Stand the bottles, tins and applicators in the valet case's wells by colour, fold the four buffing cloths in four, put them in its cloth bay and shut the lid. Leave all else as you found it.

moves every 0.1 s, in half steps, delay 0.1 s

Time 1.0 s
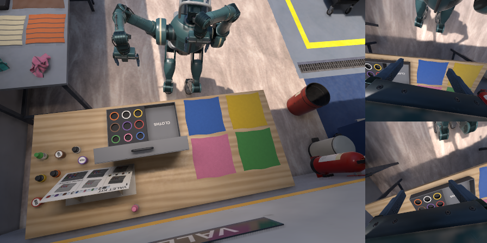C570 R441744422500600501600500504110e428716491 L540725440500600500600500504110e589697490

hold
L500500500500472500500e505502493
L500500500500430500500e514506482
L500500500500402500500e514508480
L500500500500394500500
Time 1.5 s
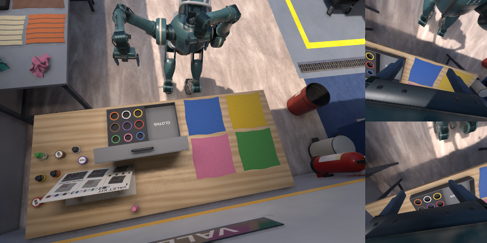C570 R441744422500600501600500504110e428716491 L540725440500600500590500544110e591698487

L500500500500392500500e502500500
L500500500500392500500e504500498
L502500498500392500500e502502498
L500500500500392500500e500500502
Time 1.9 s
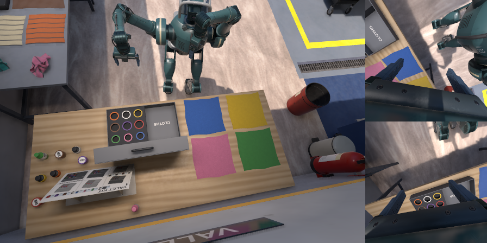C570 R441744422500600501600500504110e428716491 L540725440500600500532499595110e591698487

L498500502500392500500e502500500
L500500500500392500500e504502498
L502500500500392500500e502502500
L500500500500392500500e500500502
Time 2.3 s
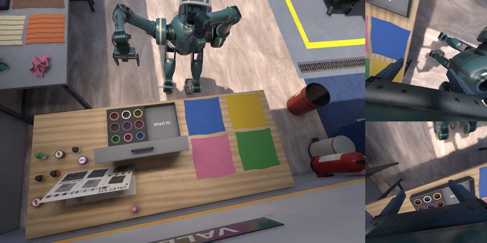C570 R441744422500600501600500504110e428717491 L540725440500600501455499590110e591698487

L500500500500392500500e498498502
L500500500500392500500e498498502
L500500500500420500500
L500500500500462500500
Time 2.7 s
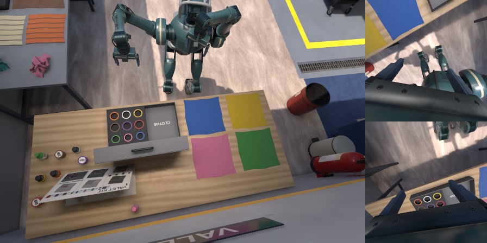C570 R441744422500600501600500504110e428716491 L540725440500600501408500538110e591698487

hold
hold
R500498500 L500498500
R500490500e500492500 L500490500e503494496
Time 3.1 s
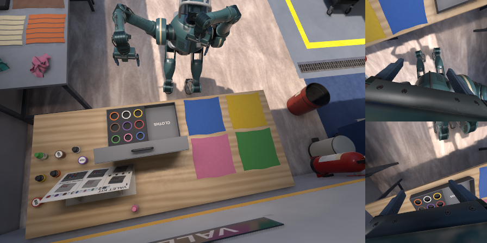C570 R441744422500600501600500504110e428716491 L540725440500600501406500534110e591698488

R500478500e500478500 L500478500e503480496
R500464500e500464500 L500464500e502464498
R500452500e504454500 L500450500e498458500
R500444500e506452497 L498444500e494456499
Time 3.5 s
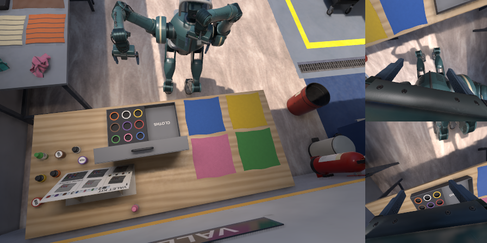C570 R441737422500600501600500504110e429710491 L540718440500600501406500534110e591692487

R500450500e502454500 L500450500e498456498
R500456500e500456500 L500456500e500456500
R500458500e500458500 L500458500e502456502
R500456500e500458500 L500458500e500456502
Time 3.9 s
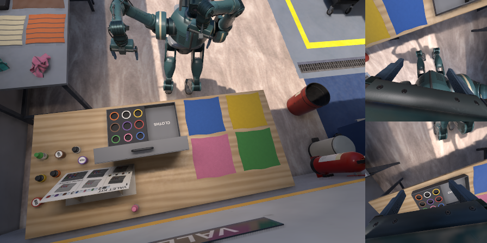C570 R441727422500600501600500504110e429700491 L540707440500600501406500535110e590683487

R500458500e500458500 L500458500e500456500
R500460500e500458500 L500458500e500458500
R500460500e500458500 L498458500e500458500
R500464500e496460502 L498466500e504456502
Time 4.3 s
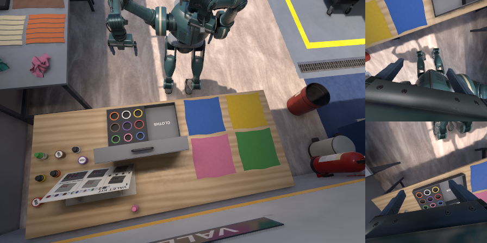C570 R441718422500600501600500504110e429691491 L540698440500600501406500535110e590673487

R500476500e494468503 L500478500e508462501
R500492500
hold
hold
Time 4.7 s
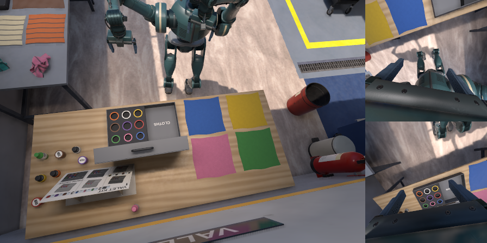C570 R441715422500600501600500504110e428687491 L540696440500600501406500534110e591669487

hold
hold
hold
B501498500
B502494501
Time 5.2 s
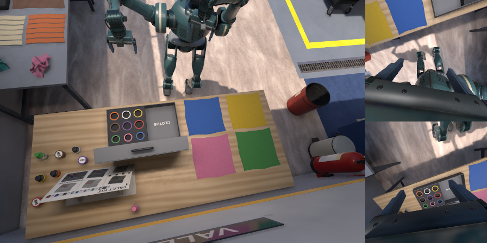C570 R441715422500600501600500504110e428687491 L540696440500600501406500535110e591669487

B504491502
B505488503
B507485503
B508481504
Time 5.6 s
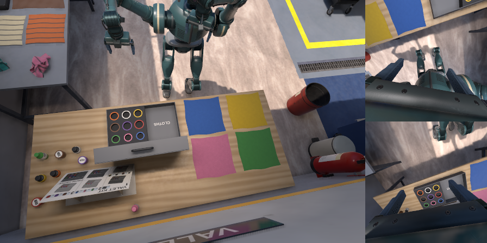C570 R437715419500600501600500505110e424687488 L536696438500600501406500534110e587669485

B509478504
B510476505
B512474505
B513471506
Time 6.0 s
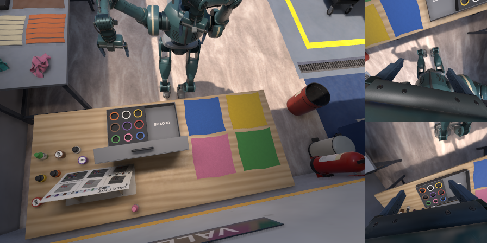C570 R428715413500600501600500506110e415687482 L527696433500600501405500533110e577669481

B513469506
B514467507
B515465507
B516463508
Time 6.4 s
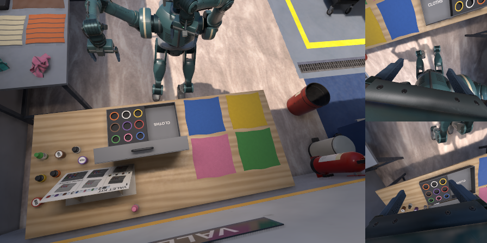C570 R417715405500600501600500508110e402687473 L515695426500600501405500531110e565669475

B517462508
B517461508
B517460508
B517460508
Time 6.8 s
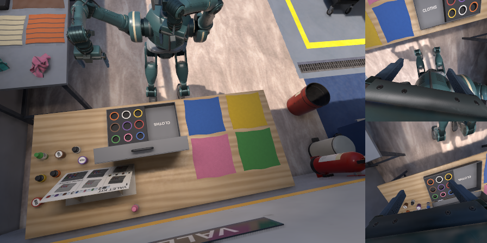C570 R404715394500600501599500511110e387687462 L502696418500600501404500528110e550669468

B517460508
B518460508
B518460508
B517460508
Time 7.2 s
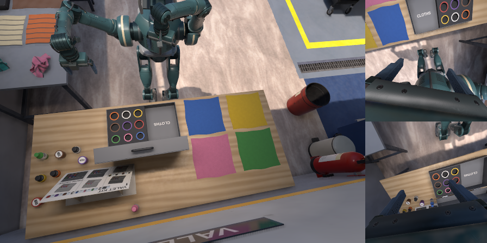C570 R390715382500600501599500513110e372687450 L487696409500600501403500526110e535669460

B516461508
B516463508
B516464507
B515466507
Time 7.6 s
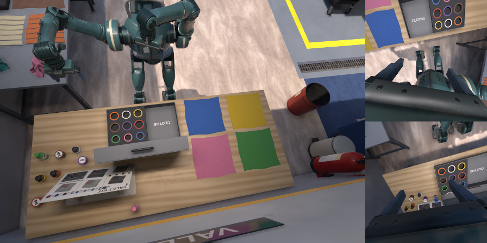C570 R378715372500600501599500515110e358687438 L475696400500600501403500524110e520669452

B514467507
B513470506
B512472506
B511474505
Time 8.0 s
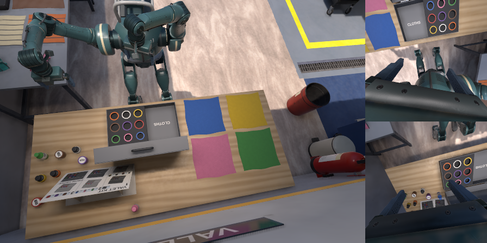C570 R368715362500600501599500517110e347687429 L464696393500600501402500522110e509669446

B510477505
B509480504
B507483503
B506486503
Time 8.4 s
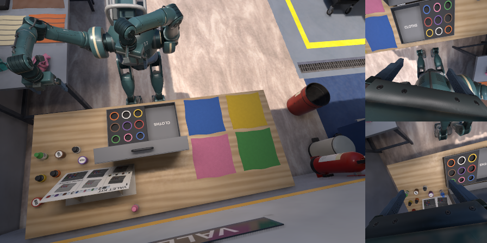C570 R361715356500600501598500518110e340687422 L457696387500600501402500521110e501669441

B505489502
B504492502
B502495501
hold
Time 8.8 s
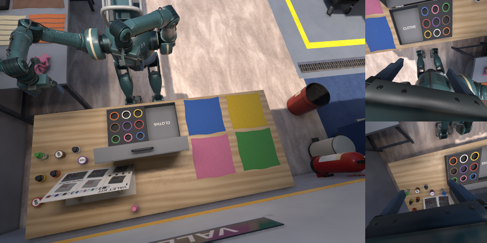C570 R359715353500600501598500519110e337687420 L454696385500600501402500520110e498669439

hold
hold
hold
hold
hold
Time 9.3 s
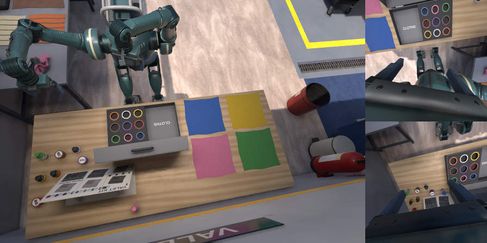C570 R359715353500600501598500519110e337687420 L454696385500600501402500520110e498669439

hold
L504506485496506498460
L509512471491512495460
L514518452487518491460
L517522438485524490460
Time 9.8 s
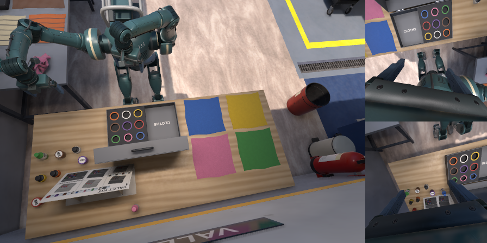C570 R359715353500600501598500519110e337687420 L455697381502600496403503526096e498670438

L520524431483528490460
L520524431480528488460
L520524433480526488461
L518524431480526488500e502508486
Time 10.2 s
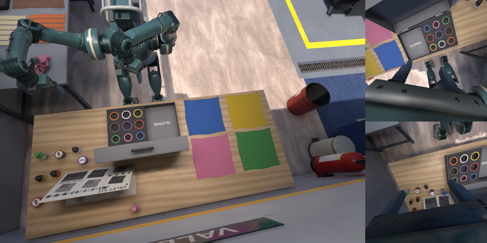C570 R359715353500600501598500519110e337687420 L460702367508598483411515543060e499672433

L518524431480526488500e504508485
L518524431480528488500e508510485
L518522431481528490500e510512483
L518520431481526490500e512512482
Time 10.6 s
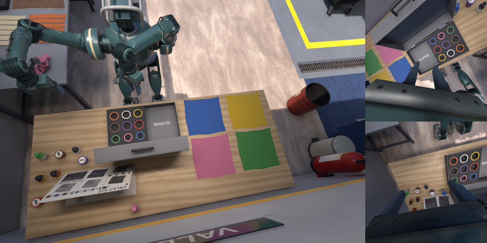C570 R359715353500600501598500519110e337687420 L463707353511594468423529557035e500674429

L518522431482526488500e512514480
L518522433482526488500
L516524432481528490500
L516522432481528490500
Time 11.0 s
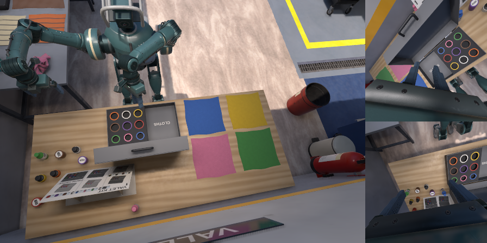C570 R359715353500600501598500519110e337687420 L467712338511588454438542566035e503678425

L516522432480528488500
L516522434480526488500
L516522434481526490500
L516522434481526490500
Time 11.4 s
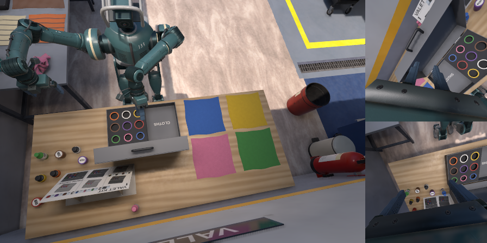C570 R359715353500600501598500519110e337687420 L470717324506580440456556570035e507682420

L516522434480526488500
L516522434482528488500
L516520434482528488500
L514520436483526490500e511532475
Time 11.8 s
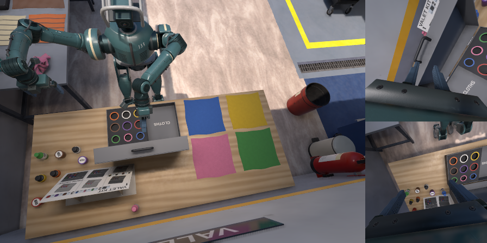C570 R359715353500600501598500519110e337687420 L473722310499571430476568569035e511689414

L510516450485520492500
L506510467489514495500
L504504485
hold
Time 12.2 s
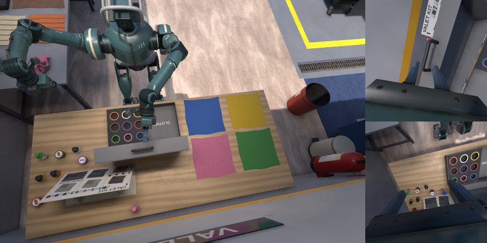C570 R359715353500600501598500519110e337687420 L475725301493565424488575565035e512694410

L500500500
hold
hold
L499508492
L498514484
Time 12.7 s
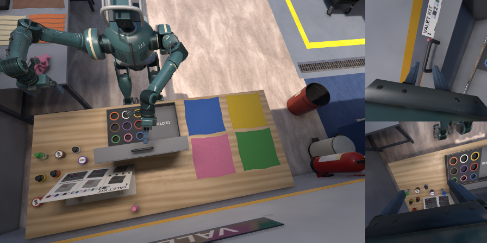C570 R359715353500600501598500519110e337687420 L475725300493564424488575565035e512694410

L497522472
L496526466
L495532462
L498530464
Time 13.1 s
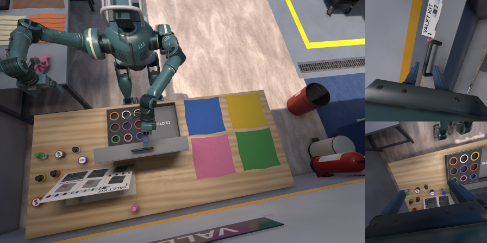C570 R359715353500600501598500519110e337687420 L475730294493565424488575565035e507701405

L499524472
L498514482
L499506490
hold
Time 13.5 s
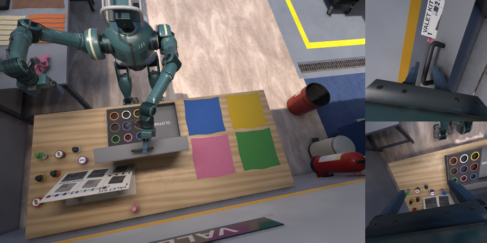C570 R359715353500600501598500519110e337687420 L474734289493564424488575565035e504706401

hold
L500500500500500498495
hold
L500500500500500500495
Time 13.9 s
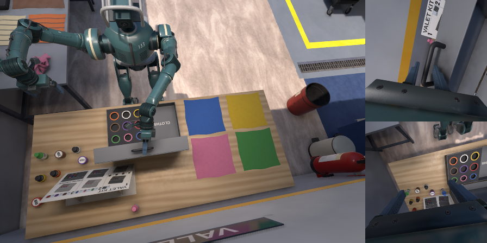C570 R359715353500600501598500519110e337687420 L474734289493564424489575565030e503706401

hold
L502500502500500500495
hold
L500500500500500500495
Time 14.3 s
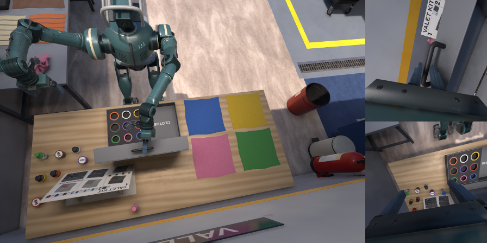C570 R359715353500600501598500519110e337687420 L474734289493564424489575565020e504706401

hold
L498500500500500500495
L500500500
L500498500498500500496
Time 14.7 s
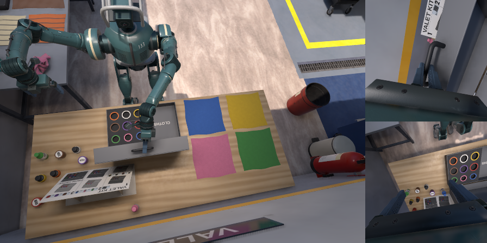C570 R359715353500600501598500519110e337687420 L474734289493564424489575565012e504706401

hold
hold
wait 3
L500496498
hold
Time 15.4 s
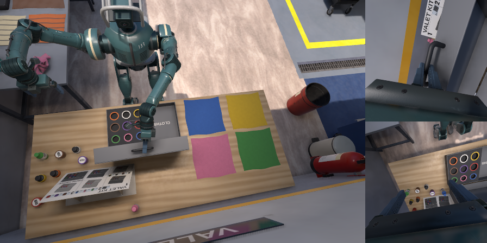C570 R359715353500600501598500519110e337687420 L474734289493564424489576564012e504706401

hold
L499492506500498502500
L498488516
L495486529502498502500
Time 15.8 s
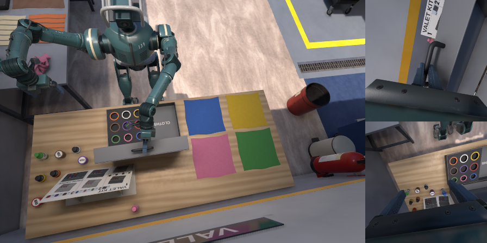C570 R359715353500600501598500519110e337687420 L474734290494565424489575565012e505704402

L492484537
L490480550502496504500
L487480560502496504500
L486482570504498502500
